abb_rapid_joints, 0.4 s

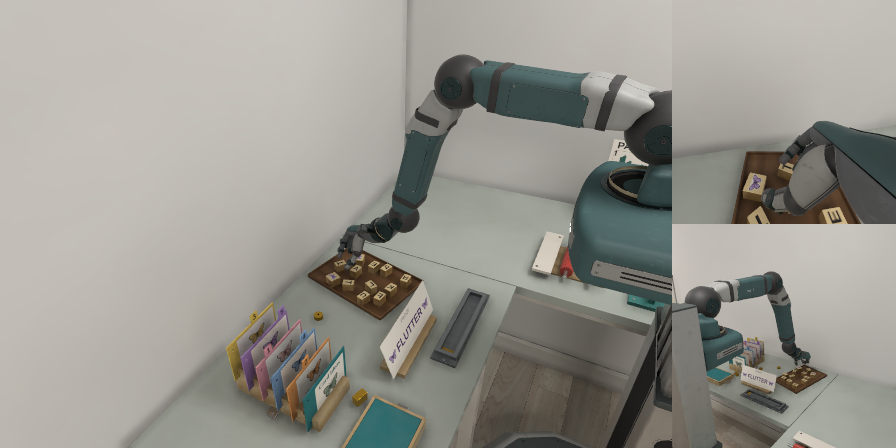R joints 6 78 89 -34 45, 677 -28 74, 33 40 -86, 76 -65 0, 25, tips 15 19 124, 15 75 125, 6 43 75. Torso joints 868. Camera 146 840 847, 45 -71 -54, -86 -50 -6
MoveAbsJ [5.9,78.4,88.7,-33.9,45.4], vmax, fine, tool0;
g_MoveTo 25.1;
Set_thumb [15.3,19.0,124.3];
Set_index [15.5,74.8,125.3];
Set_middle [6.0,43.4,74.7];
Set_torso [867.7];

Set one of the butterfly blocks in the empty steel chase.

MoveAbsJ [4.2,79.9,83.3,-27.1,38.1], vmax, fine, tool0;
g_MoveTo 24.4;
Set_thumb [15.2,19.6,124.4];
Set_index [15.4,74.7,125.3];
Set_middle [6.0,43.5,74.8];
